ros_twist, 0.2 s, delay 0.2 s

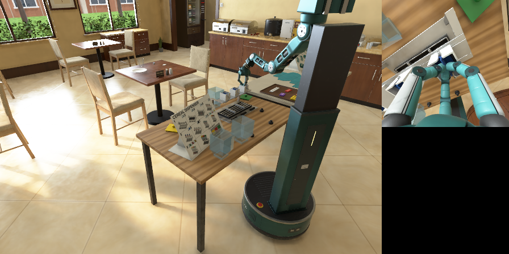R 600 126 944, 3 -4 -100, -47 -88 3, 0, tips 0 -7 151, 9 5 152, -6 3 152. Base. Camera -1120 879 1613, 85 -14 -51, -18 -98 -2

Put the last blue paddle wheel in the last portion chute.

twist: {linear: {x: 0.000, y: 0.000, z: 0.000}, angular: {x: 0.00, y: 0.00, z: 0.00}}
gripper: {position: 0.014}
thumb: {thumb_x: 0.000, thumb_y: -0.015, thumb_z: 0.003}
index: {index_x: 0.006, index_y: 0.005, index_z: 0.000}
middle: {middle_x: -0.015, middle_y: 0.008, middle_z: 0.006}
cmd_vel: {linear: {x: 0.000, y: 0.000}, angular: {z: 0.00}}
